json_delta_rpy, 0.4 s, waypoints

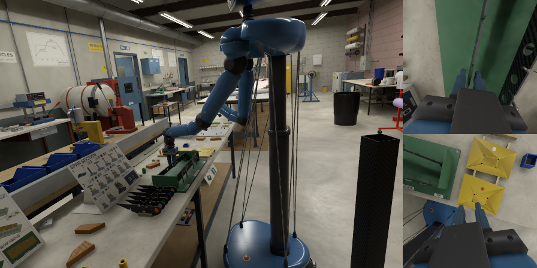R 423 -350 1002, 31 15 -94, 43 -90 0, 26. L 568 20 848, 0 0 -100, -100 9 0, 22. Base. Camera -81 1411 1434, 28 -93 -25, -96 -27 -9

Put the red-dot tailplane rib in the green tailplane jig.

{"right": {"position": {"x": -0.2, "y": 0.1, "z": 0.2}}, "left": {"position": {"x": -1.6, "y": 14.6, "z": 58.6}, "rotation": {"roll": -0.3, "pitch": -0.5, "yaw": 4.3}}, "base": {"forward": 0.0, "left": 0.1, "turn_left": 0.0}}
